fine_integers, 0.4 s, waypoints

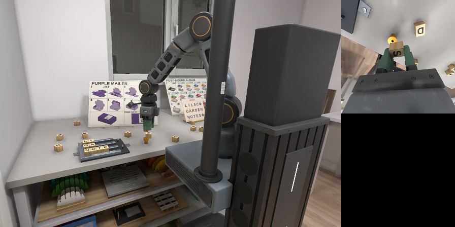R 345 201 825, 0 0 -100, 75 -66 0, 28. Base. Camera -454 525 1119, 85 -47 -26, -48 -88 3
34479,20132,82547,28577,13016,38,2824,0,0,0

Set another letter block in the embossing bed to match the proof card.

31851,31547,82580,24824,19328,-47,2323,-1,0,-2
